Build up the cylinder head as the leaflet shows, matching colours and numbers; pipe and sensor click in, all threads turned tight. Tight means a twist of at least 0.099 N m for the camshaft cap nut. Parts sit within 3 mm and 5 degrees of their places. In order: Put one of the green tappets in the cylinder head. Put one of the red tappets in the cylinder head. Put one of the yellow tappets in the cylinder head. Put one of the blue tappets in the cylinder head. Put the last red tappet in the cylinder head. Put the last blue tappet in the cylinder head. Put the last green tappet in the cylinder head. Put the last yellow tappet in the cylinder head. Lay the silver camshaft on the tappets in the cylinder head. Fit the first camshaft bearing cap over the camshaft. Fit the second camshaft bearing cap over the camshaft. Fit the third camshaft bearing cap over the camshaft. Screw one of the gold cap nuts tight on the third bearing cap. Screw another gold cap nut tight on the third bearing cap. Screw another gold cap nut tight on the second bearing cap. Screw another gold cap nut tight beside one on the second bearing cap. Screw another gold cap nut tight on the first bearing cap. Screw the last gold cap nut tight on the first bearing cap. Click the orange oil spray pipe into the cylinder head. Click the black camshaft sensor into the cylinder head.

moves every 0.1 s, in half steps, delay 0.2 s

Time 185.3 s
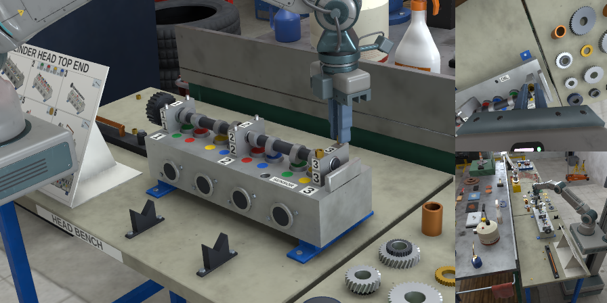C525 R538633532499600500535500406012e458548552

hold
R500500500500500500500
hold
R500500500500498500511
hold
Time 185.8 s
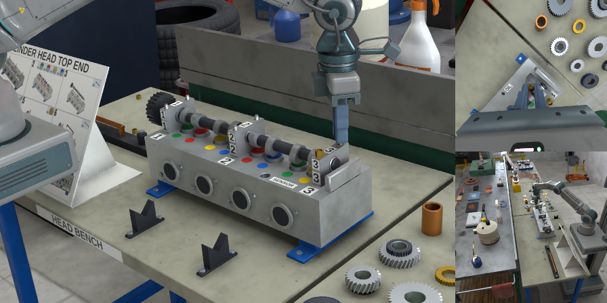C525 R538633532499600500504500400012e458548555

R500500500
R500500500500500500500
R500500500500492500500
R500500500500454500500e496496484
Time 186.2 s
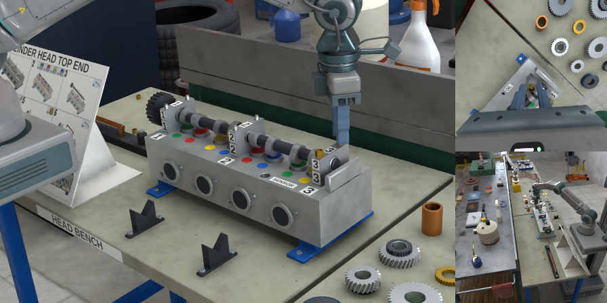C525 R538633532499600500505500400023e458548555

R499500499500412500500
R499500499500390500500
R500500500500384500500
R501498501500384500500
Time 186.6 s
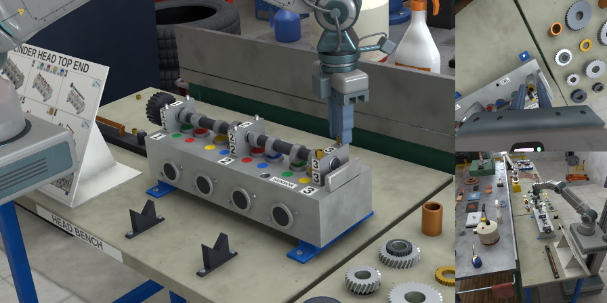C525 R538634532499600499545500411023e457547552

R500498500500384500500
R500500500500384500500e495502472
R500500500501384501500
R500500500501384501500
